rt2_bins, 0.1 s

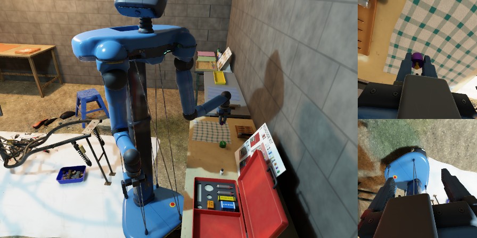R 299 -284 95, 0 0 -100, -34 -94 0, 94. L 147 591 90, 0 1 -100, -52 -85 0, 24. Base. Camera 1003 -642 980, -64 58 -51, 66 75 2

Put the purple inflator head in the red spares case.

0 128 128 128 128 128 128 0 140 114 128 128 128 128 217 128 128 128
